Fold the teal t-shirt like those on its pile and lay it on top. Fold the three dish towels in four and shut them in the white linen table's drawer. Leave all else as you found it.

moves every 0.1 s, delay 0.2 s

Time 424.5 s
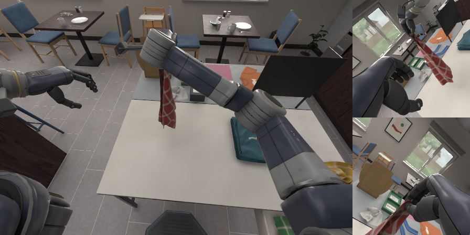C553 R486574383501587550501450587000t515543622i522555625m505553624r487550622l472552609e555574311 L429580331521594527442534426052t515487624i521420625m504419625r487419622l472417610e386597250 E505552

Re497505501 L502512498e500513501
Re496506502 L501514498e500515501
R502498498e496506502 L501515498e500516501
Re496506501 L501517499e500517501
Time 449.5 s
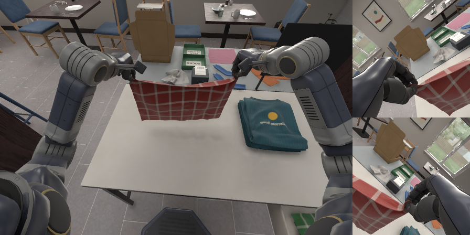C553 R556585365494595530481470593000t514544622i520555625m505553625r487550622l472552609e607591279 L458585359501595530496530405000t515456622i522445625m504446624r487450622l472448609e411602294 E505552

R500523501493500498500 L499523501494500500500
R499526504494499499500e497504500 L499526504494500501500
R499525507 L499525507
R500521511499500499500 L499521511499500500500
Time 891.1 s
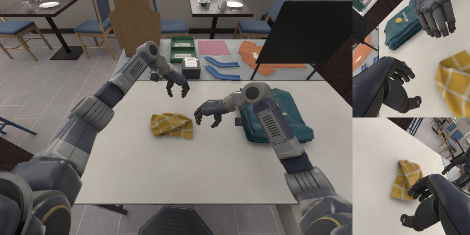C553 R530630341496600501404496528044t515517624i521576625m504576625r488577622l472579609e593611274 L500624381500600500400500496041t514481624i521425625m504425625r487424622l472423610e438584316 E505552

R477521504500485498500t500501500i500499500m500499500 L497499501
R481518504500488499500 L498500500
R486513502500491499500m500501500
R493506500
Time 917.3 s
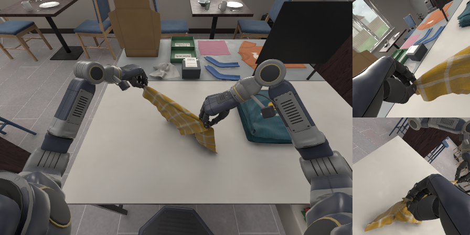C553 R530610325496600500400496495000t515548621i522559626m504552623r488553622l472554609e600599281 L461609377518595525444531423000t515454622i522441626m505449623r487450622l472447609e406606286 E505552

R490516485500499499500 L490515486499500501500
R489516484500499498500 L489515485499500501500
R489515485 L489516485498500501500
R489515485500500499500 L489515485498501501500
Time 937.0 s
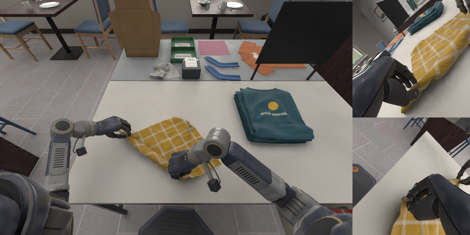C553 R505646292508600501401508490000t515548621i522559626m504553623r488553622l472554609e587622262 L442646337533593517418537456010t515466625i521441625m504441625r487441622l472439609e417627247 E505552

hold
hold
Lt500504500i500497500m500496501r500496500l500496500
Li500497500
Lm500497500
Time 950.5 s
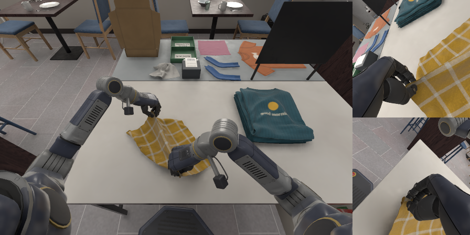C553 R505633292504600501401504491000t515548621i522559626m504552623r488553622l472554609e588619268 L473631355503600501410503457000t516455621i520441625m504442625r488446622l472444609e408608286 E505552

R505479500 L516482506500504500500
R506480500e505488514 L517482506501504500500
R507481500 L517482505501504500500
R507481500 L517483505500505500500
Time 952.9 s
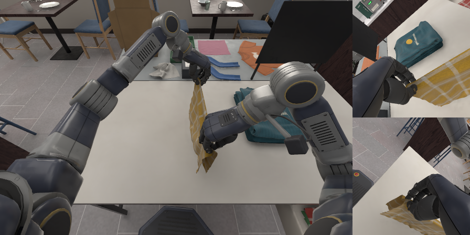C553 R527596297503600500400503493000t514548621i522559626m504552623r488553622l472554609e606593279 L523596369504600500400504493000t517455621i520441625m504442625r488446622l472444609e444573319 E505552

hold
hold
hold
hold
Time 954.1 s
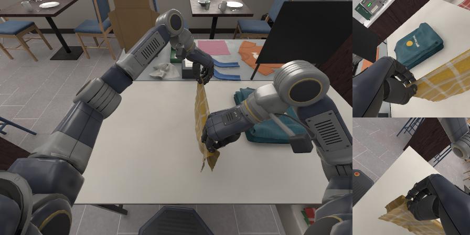C553 R529596297503600500400503494000t514548621i522559626m504552623r488553622l472554609e607592278 L525596370504600500400504495000t517455621i520441625m504442625r488446622l472444609e446572320 E505552

hold
hold
hold
hold
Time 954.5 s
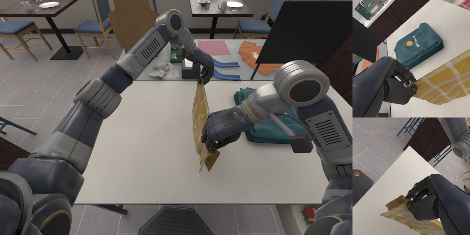C553 R529596297503600500400503494000t514548621i522559626m504552623r488553622l472554609e607592278 L525596370504600500400504495000t517455621i520441625m504442625r488446622l472444609e446572320 E505552

hold
hold
hold
hold
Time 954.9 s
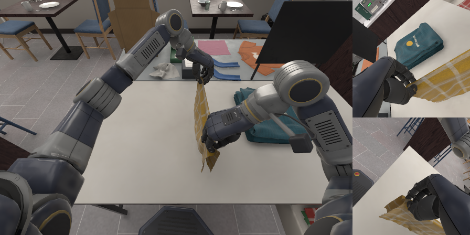C553 R529596297503600500400503494000t514548621i522559626m504552623r488553622l472554609e607592278 L525596370504600500400504495000t517455621i520441625m504442625r488446622l472444609e446572320 E505552

hold
hold
hold
hold
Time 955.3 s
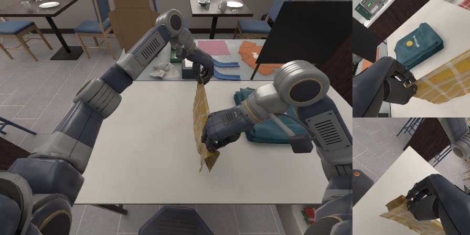C553 R529596297503600500400503494000t514548621i522559626m504552623r488553622l472554609e607592278 L525596370504600500400504495000t517455621i520441625m504442625r488446622l472444609e446572320 E505552

hold
hold
hold
hold
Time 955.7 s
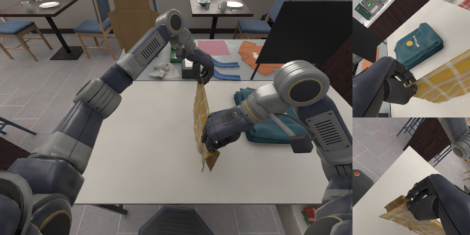C553 R529596297503600500400503494000t514548621i522559626m504552623r488553622l472554609e607592278 L525596370504600500400504495000t517455621i520441625m504442625r488446622l472444609e446572320 E505552

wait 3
R499500499500501500500 L498501499
R501504499 L502504499
R503508498 L506508500500501500500
R505512498500501500500 L508513500
R504516499500502500500 L509516499500501500500
R501517498500502499500 L505517499501502500500
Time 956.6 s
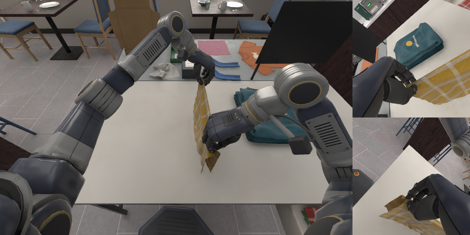C553 R530598297503600500400503495000t514548621i522559626m504552623r488553622l472554609e608593277 L526597370504600500400504495000t517455621i520441625m504442625r488446622l472444609e448572320 E505552

R498516498500502499500 L500516500501502500500
R491515499 L493515500500501499500
R485515499500501499500 L488515499500501499500
R482514498 L484514499500501499500
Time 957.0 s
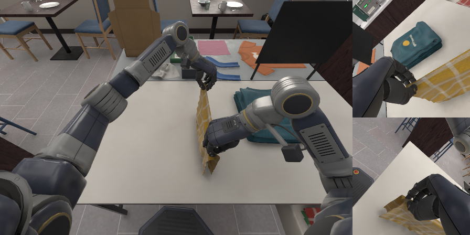C553 R531605297504600500400504498000t514548621i522559626m504552623r488553622l472554609e607599271 L529604370504600500400504498000t517455621i520441625m504442625r488446622l472444609e450575319 E505552

R482514498501501499500 L483514499500501499500
R482515498e493504505 L484514499
R484515498500500499500 L485514499500500499500
R484514499 L485514500e487507496
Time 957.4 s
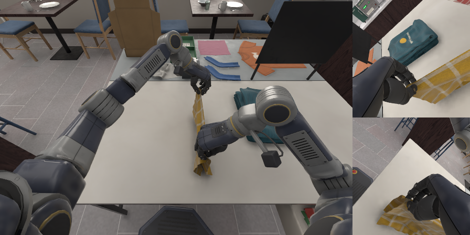C553 R524611297505600500400505499000t514548621i522559626m504552623r488553622l472554609e604602273 L524611370505600500400505500000t517455621i520441625m504442625r488446622l472444609e446581318 E505552

R484514499 L484514500500500499500e487508495
R484514498500500499500 L483514499
R484515498 L484515499
R484515498 L484514500501500499500
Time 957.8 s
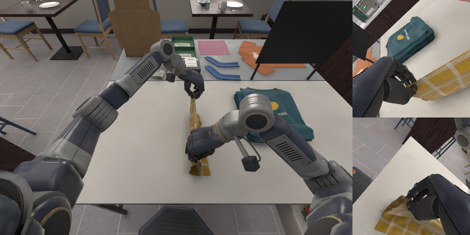C553 R519616297506600500400506499000t514548621i522559626m504552623r488553622l472554609e601604275 L519616370506600500400506500000t517455621i520441625m504442625r488446622l472444609e440585316 E505552

R484514498 L483514499
R484514498501500499500 L483514499
R484514498 L483514499500499499500
R484514498 L483513499
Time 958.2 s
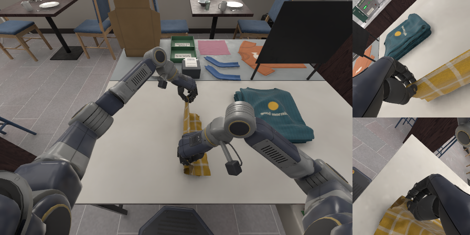C553 R511623297507600500400507500000t514548621i522559626m504552623r488553622l472554609e597606276 L511623370507600500400507500000t517455621i520441625m504442625r488446622l472444609e436590313 E505552

R484514498500499500500 L483513499500500499500
R483514498 L484513499
R483514498500500499500 L484513499
R484514498 L483513499
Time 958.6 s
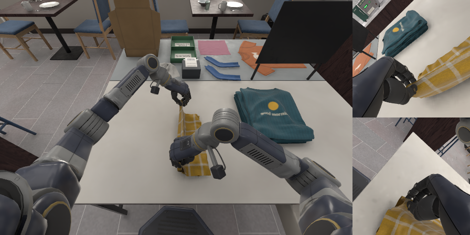C553 R506629297508600500400508500000t514548621i522559626m504552623r488553622l472554609e593608278 L505629370508600500400508499000t517455621i520441625m504442625r488446622l472444609e432594310 E505552

R484513498 L483513499
R483513498 L483512500e492502496
R483513498 L484512499500500499500
R483513498 L483512499
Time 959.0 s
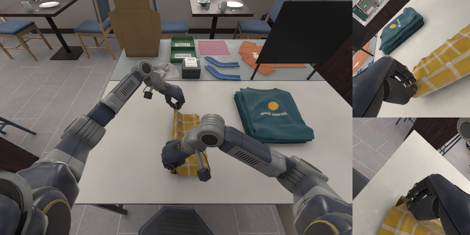C553 R498635297509600500400509500000t514548621i522559626m504552623r488553622l472554609e588610280 L498635370509600500400509500000t517455621i520441625m504442625r488446622l472444609e429597307 E505552

R483513497 L483513499
R483513497 L483512499
R483513498 L483512499
R483513498e488500507 L483512499
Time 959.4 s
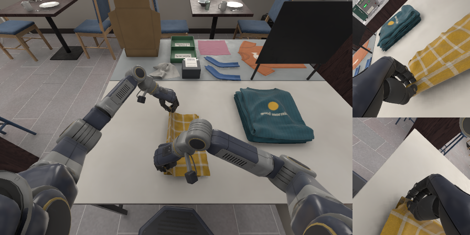C553 R491641297510600500400510500000t514548621i522559626m504552623r488553622l472554609e583612282 L491641370510600500400510500000t517455621i520441625m504442625r488446622l472444609e426599305 E505552

R483513498500500499500e488500507 L483512499
R484512498e486501505 L484511499
R484512498e487502503 L484511499500500499500
R486510497 L487509499
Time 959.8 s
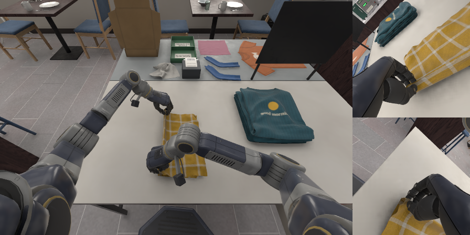C553 R484647297510599500401510500000t514548621i522559626m504552623r488553622l472554609e578612285 L484647370510600500400510500000t517455621i520441625m504442625r488446622l472444609e424601302 E505552

R490507497 L491506499
R495504498
L499500499
hold
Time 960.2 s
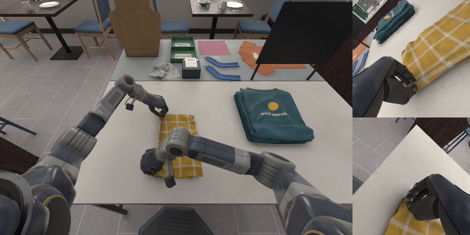C553 R479651297511599500401511500000t514548621i522559626m504552623r488553622l472554609e573613286 L478651370511599500401511500000t517455621i520441625m504442625r488446622l472444609e423603301 E505552

hold
Rt503509496i498488496
Rt502507498i498489497m500501501 L501499499500500501500
R500500498500500501500t502502499i498492497m500502501r500501500l500502500 L501499500500500502500t500493497i500508497m501504498r500499500l500499500
R499500498500500502500t501492502i499497499m500505502r500505500l500506500 L500499500t499505501i500502499m500499500r500494500l500495500
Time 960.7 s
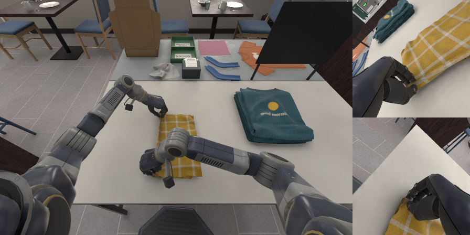C553 R478651297511599500401511500000t514548621i522559626m504552623r488553622l472554609e573613286 L478651370511599500401511500000t517455621i520441625m504442625r488446622l472444609e422603301 E505552

R499499499500499502500t501485503i499502499m500508501r500508500l500508500 L499499499500500501500t498512502i501498500m500496500r500492500l500493500
R499499499500499502500t501486503i500501499 L498499499500500502500t498514503i500496501m500495501r500492500l500493500
R499500500t501484502i500507500m500511501r500509500l500508500 L498499499t499513502i500493501m500494501r500493500l500493500
R498500499500500501500t500493501i500504500m500506501r500505500l501504500 L498499498500500501500t500507501
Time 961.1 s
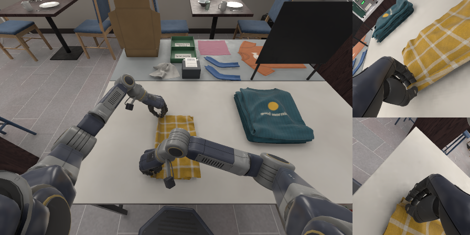C553 R477651297508600500400508499006t515538623i521559625m504558624r488558622l472561609e573614285 L477651370508600500400508500007t516462623i521441625m504440625r488440622l472438609e422602301 E505552

R497500499500500502500t500493500i500507500m500507500r500507500l501507500 L497499498500500502500t500506500i500494500m500495500r500494500l500494500
R496499499t500498500i500504500m500502500r500504500l500504500 L497499499t500502500i500497500m500497500r500497500l500497500
R496499499501501501500t500494500i500506500m500505500r500506500l500507500 L496499499501500501500t500505500i500495500m500494500r500494500l500494500
R495499500501501502500t500496500i500503500m500503500l500504500 L495499499500500502500t500503500i500497500m500497500r500497500l500497500
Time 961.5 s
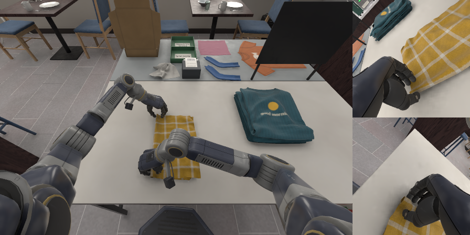C553 R476652297506600499400506499024t515527624i521566625m504567625r488566622l473568609e573614284 L476651370506600500400506500024t515473624i521433626m504434625r488433622l472431609e422602301 E505552

R491499499500500503500t500494500i500506500m500506500r500506500l500506500 L492499499500500502500t500507500i500494500m500494500r500494500l501494500
R488497499500499503500t500497500i500503500m500503500r500503500l500503500 L488496499500500503500t500503500i500497500m500497500r500498500l501497500
R486490498500500502500t500495500i500505500m500505500r500505500l500505500 L485490499500500503500t500505500i500495500m500495500r500495500l500495500
R485482498500500502500 L485482500500500502500i500497500r500497500
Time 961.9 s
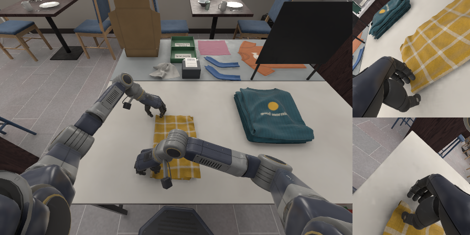C553 R472651297503600500400503499035t515522624i521572625m504572625r488573622l472574609e572615284 L472651370503600500400503500035t515478624i521428626m504428626r488427622l472426609e421601301 E505552

R489473498500500502500t500496500i500504500m500503500r500504500l500504500 L490473500t500504500i500496500m500496500r500496500l500496500
R496468498t500497500i500503500m500503500r500503500l500503500 L496467499500499501500t500503500e491486505
R500470498500502501500 L499469499500498501500t500503500i500498500m500498500r500498500l500498500
R502475499500505500500t500498500 L499474498500496500500r500498500l500498500
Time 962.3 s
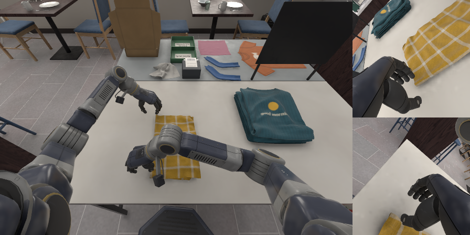C553 R467644296500600500400500499043t515518624i521576625m504576625r488577622l472578609e567612289 L467644370501600500400501500042t515481624i521424626m504424626r488424622l472422609e418599301 E505552

R507480501501508500500i500501500e504494505 L497480497500492499500i500499500m500499500
R513484503501511501500m500501500r500501500l500501500e510498500 L496484495500488499500t500501500i500499500
R521486505500513501500 L496486492500487499500
R526487507500513501500t500499500i500501500 L497486490501487499500t500501500i500499500m500499500r500499500l500499500
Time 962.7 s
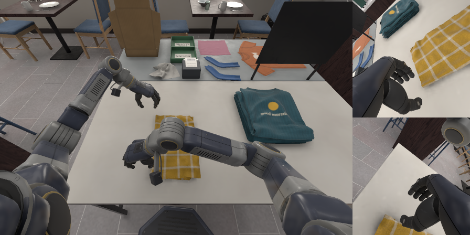C553 R469632297500600500400499509048t515516624i521578625m504578625r488579622l472580610e567609292 L465632369501600500400501490047t515484624i521422626m504422626r488421622l472419609e414596301 E505552

R531488508500513501500 L496487489501487500500
R534489509500513500500t500499500i500501500m500501500r500501500l500501500 L496489488500487500500t500501500i500499500m500499500
R536490511500513500500 L497490487500487499500
R536492512500513500500t500499500i500501500r500501500e524503483 L497492486500487499500t500501500i500499500m500499500r500499500l500499500
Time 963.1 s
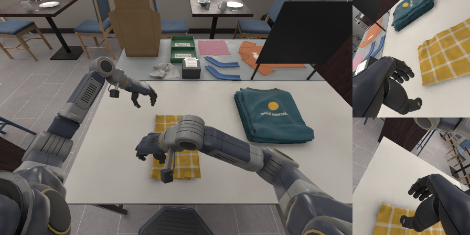C553 R481626301498600500404498529049t515515624i521579625m504579625r488579622l472581610e574610288 L463626366501600501405502470049t515485624i521421626m504421626r488420622l472418609e408599295 E505552

R536494512500513500500e523503482 L497493486500487499500
R535495511501513500500t500499500i500501500m500501500r500501500l500501500e520504480 L497495486500487499500t501501500i500499500r500499500
R533497511500513500500 L498497487500487500500
R530498512500513500500t501499500i500501500r500501500 L500498488500487500500t500502500i500499500m500499500r500499500l500499500e496506488
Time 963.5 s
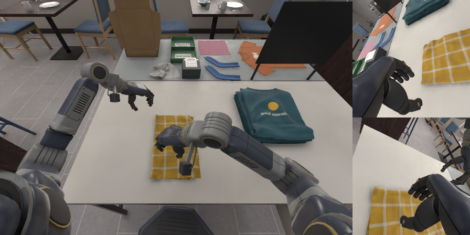C553 R496623307497600501412497547051t514514624i521580625m504580625r488580622l472582610e585613280 L462623360503600502413503451050t514486624i521421626m504420626r488420622l472417609e405603287 E505552

R528499513500514500500 L501499488500487500500
R526500513500515500500t500499500i500501500m500501500r500501500l500501500 L502499488500486500500i500499500m500499500r500499500
R526500514500515499500t500499500 L503499488500486500500i500499500
R526499515500515499500t500499500i500501500r500501500 L504499488500486500500t500501500i500499500m500499500r500499500l500499500
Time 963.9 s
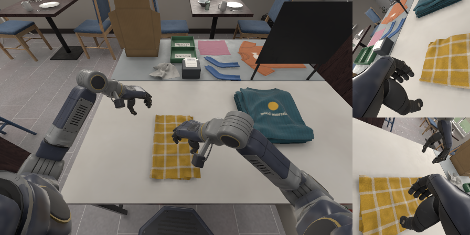C553 R509622312497600502424496565052t515513624i521580625m504581625r487581622l472583610e591615271 L462622355503600503424504435053t515487624i521420626m504419626r488419622l472416609e403607281 E505552

R526499515500515500500t500499500 L506500487500486500500i500499500
R526500516501515500500t500499500i500501500m500501500r500501500l500501500 L506500487500485500500i500499500m500499500r500499500
R525500517501515499500t500499500 L507500487500485500500
R525500518500516500500t500499500i500501500r500501500e505497498 L508500487499486500500t500501500i500499500m500499500r500499500l500499500
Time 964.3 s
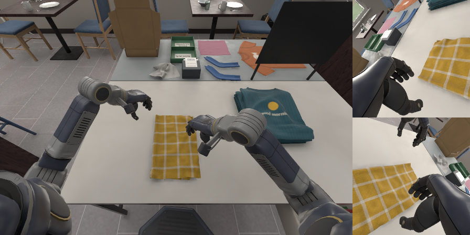C553 R519622319497600502439497579054t515513624i521581625m504581625r487582622l472584610e593617266 L463622351502600503438504421054t515488624i521419626m504419626r488418622l472416609e405612276 E505552

R525500519500515500500t500499500 L509499487499486500500
R524499519500514499500 L509499488500486501500e506503502
R519499515500512500500 L508500489500489501500e505502502
R513499510501509500500 L505500492500492500500e504502502
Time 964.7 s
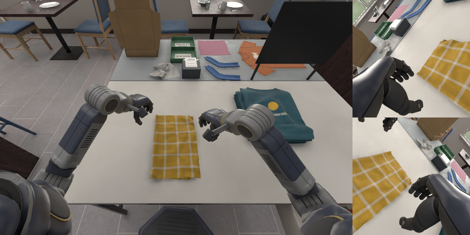C553 R532622328498600503461497592056t515512624i521582625m504582625r487583622l472585610e594616264 L467622345502600503460504408056t515489624i521418626m504418626r488417622l472414609e408615275 E505552

R506500505 L503499495
L501499498500499500500
R500499499500500500500
hold
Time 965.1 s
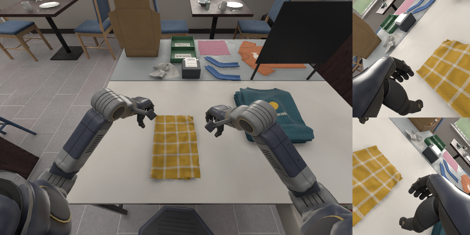C553 R536622333499600503472497596056t515511624i521582625m504582625r487583622l472585610e595616264 L469622342501600503470504405056t515489624i521418626m504418626r488417622l472414609e410616275 E505552

R500500499
R497505499500501500500
R494511499500502500500
R489517499500504500500
R487521500500505499500
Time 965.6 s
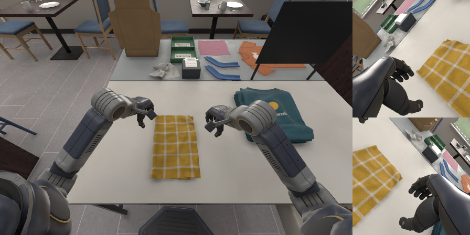C553 R536623333499600503472497596056t515511624i521582625m504582625r487583622l472585610e594616264 L469622342501600503470503405056t515489624i521418626m504418626r488417622l472414609e410616275 E505552

R485522500499505499500
R483521499499505500500
R483520500500505500500
R483519500500505500500
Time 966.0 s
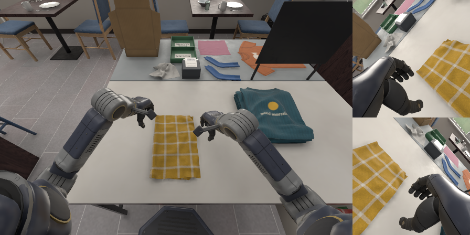C553 R531632333500600502479498598056t515511624i521582625m504582625r487583622l472585610e589620263 L469622342501600503470503405056t515489624i521418626m504418626r488417622l472414609e410616275 E505552

R481518499500504500500
R480517499500504500500e490503505
R479516500500504500500e490501508
R479515500500504500500e489501508
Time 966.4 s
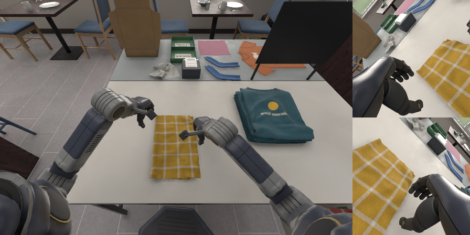C553 R523641333500600502486498599056t515511624i521582625m504582625r487583622l472585610e584623263 L469622342501600503470503405056t515489624i521418626m504418626r488417622l472414609e410616275 E505552

R482511500e490502507
R487507499501502500500e493501505
R494503499
hold
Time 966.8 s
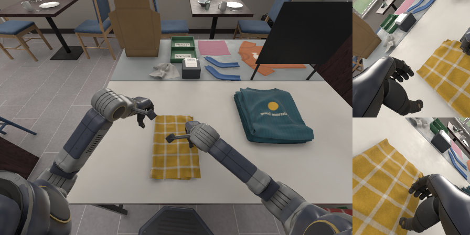C553 R514647333500600501491499600056t515511624i521582625m504582625r487583622l472585610e579624266 L469622342501600503470503405056t515489624i521418626m504418626r488417622l472414609e410616275 E505552

R500500499500500501500
hold
R501500499
R501505499
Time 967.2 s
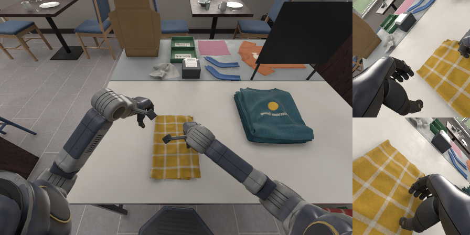C553 R512648333500600502492498600056t515511624i521582625m504582625r487583622l472585610e578624267 L469622342501600503470503405056t515489624i521418626m504418626r488417622l472414609e410616275 E505552

R500511499
R501514499
R501513499
R500508499
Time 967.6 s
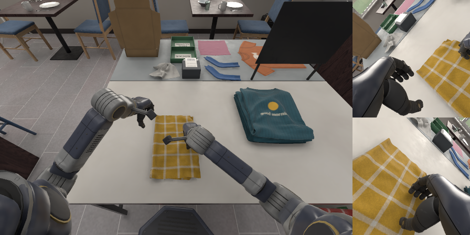C553 R512651333500600502492498600056t515511624i521582625m504582625r487583622l472585610e578625265 L469622342501600503470503405056t515489624i521418626m504418626r488417622l472414609e410616275 E505552

hold
hold
Rm501501500
hold
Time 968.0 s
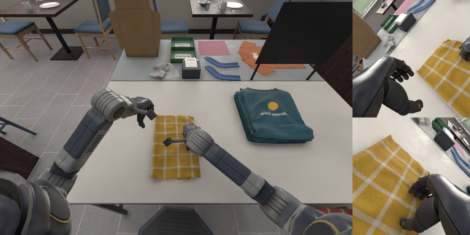C553 R512654334500600502492498600056t514511624i521582625m504582625r487583622l472585610e577626264 L469622342501600503470503405056t515489624i521418626m504418626r488417622l472414609e410616276 E505552

Rt501502500i500499500m501500500r500495500l501495500
Rt501508500i500496500m500498500r500494500l501494500
Rt501514499i499493500m500496500
Rt501516499i499493500m500495500r500497500
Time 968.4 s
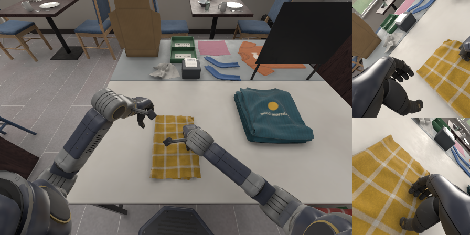C553 R512654333500600501492499600056t514511624i521582625m504582625r487580622l473582610e577625264 L469622342501600503470503405056t515489624i521418626m504418626r488417622l472414609e410616275 E505552

Rt502517497i500492499m500494499r500497500l500497500
Rt501510498i500493499m500494499r500495500l500495500
Rt500503500i500496500m500495500r500494500l500494500
Rt500497501r500494500l500494500
